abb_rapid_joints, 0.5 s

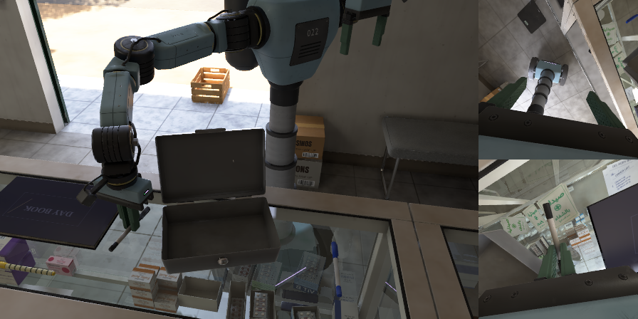R joints 99 86 -113 61 -82 78 31, 323 -710 1054, 1 0 -100, -83 -55 -1, 9. L joints 122 2 -86 83 -59 98 -96, 351 -67 1344, 0 0 -100, 0 -100 0, 110. Torso joints 424. Camera 977 -870 1660, -68 47 -57, 57 82 0
T_ROB_R: MoveAbsJ [99.1,85.9,-112.9,61.2,-82.3,78.0,30.9], vmax, fine, tool0;
T_ROB_R: g_MoveTo 9.1;
T_ROB_L: MoveAbsJ [121.7,2.1,-86.2,82.5,-58.9,98.3,-96.1], vmax, fine, tool0;
T_ROB_L: g_MoveTo 110.0;
Set_torso [423.7];

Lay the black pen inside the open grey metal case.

T_ROB_R: MoveAbsJ [101.9,80.6,-108.8,63.8,-84.7,84.4,59.3], vmax, fine, tool0;
T_ROB_R: g_MoveTo 6.1;
